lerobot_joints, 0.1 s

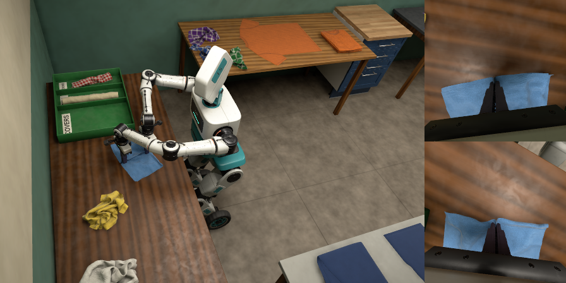R joints 98 19 -101 101 92 -78 65, 430 -29 15, 7 2 -100, -28 96 0, 3. L joints 93 0 -98 50 97 -85 -114, 570 8 14, 1 0 -100, 28 -96 0, 3. Torso joints 259. Base. Camera 686 1254 1606, -31 -59 -74, -93 34 12
{"right_j1.pos": 98.2, "right_j2.pos": 19.0, "right_j3.pos": -101.4, "right_j4.pos": 101.2, "right_j5.pos": 92.4, "right_j6.pos": -78.3, "right_j7.pos": 65.5, "right_grip.pos": 2, "left_j1.pos": 92.6, "left_j2.pos": 0.2, "left_j3.pos": -98.3, "left_j4.pos": 50.4, "left_j5.pos": 96.9, "left_j6.pos": -85.2, "left_j7.pos": -113.8, "left_grip.pos": 2, "t1.pos": 258.7, "forward.pos": 0.0, "left.pos": 0.0, "turn_left.pos": 0.0}

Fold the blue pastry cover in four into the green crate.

{"right_j1.pos": 99.0, "right_j2.pos": 19.1, "right_j3.pos": -101.3, "right_j4.pos": 101.3, "right_j5.pos": 93.2, "right_j6.pos": -78.7, "right_j7.pos": 65.3, "right_grip.pos": 0, "left_j1.pos": 93.2, "left_j2.pos": 0.6, "left_j3.pos": -97.8, "left_j4.pos": 50.8, "left_j5.pos": 97.1, "left_j6.pos": -86.0, "left_j7.pos": -113.8, "left_grip.pos": 3, "t1.pos": 259.7, "forward.pos": 0.0, "left.pos": 0.0, "turn_left.pos": 0.0}
